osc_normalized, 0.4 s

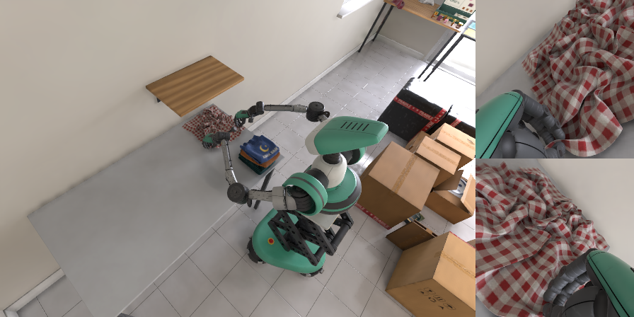R 698 -97 28, 2 1 -100, 94 35 2, 0, tips 15 40 124, 21 55 125, 4 55 125, -13 50 122, -28 52 109. L 689 161 28, -2 0 -100, -100 7 2, 0, tips 15 -43 121, 21 -57 123, 5 -59 124, -12 -56 122, -27 -59 109. Base. Camera 22 849 1225, 33 -49 -80, -73 -67 11

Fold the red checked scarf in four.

[-0.011, -0.033, 0.061, 0.045, -0.079, 0.152, 0.83, -0.001, -0.027, 0.001, 0.000, 0.014, 0.005, 0.000, 0.017, 0.000, 0.000, 0.035, 0.000, 0.001, 0.046, 0.001, 0.000, 0.000, 0.000, 0.000, 0.000, 0.000, 0.99, 0.000, 0.000, 0.000, -0.004, 0.006, 0.003, 0.000, 0.006, 0.000, 0.000, 0.000, 0.000, -0.002, 0.007, 0.000, 0.000, 0.000, 0.000]
